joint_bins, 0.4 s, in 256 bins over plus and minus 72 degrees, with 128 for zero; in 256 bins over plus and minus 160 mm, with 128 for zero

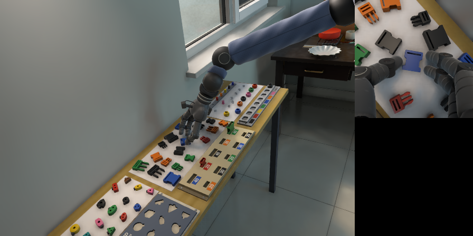R joints 51 53 -72 88 -43 -15 154, 852 -334 35, 40 31 -86, 69 -72 6, 41, tips 0 -32 176, 15 31 179, -15 31 178. Torso joints 867. Base. Camera 304 387 691, 53 -66 -53, -83 -54 -16

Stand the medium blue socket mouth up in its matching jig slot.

109 135 132 131 171 144 106 69 128 128 128 128 128 128 128 128 128 128 128 128 128
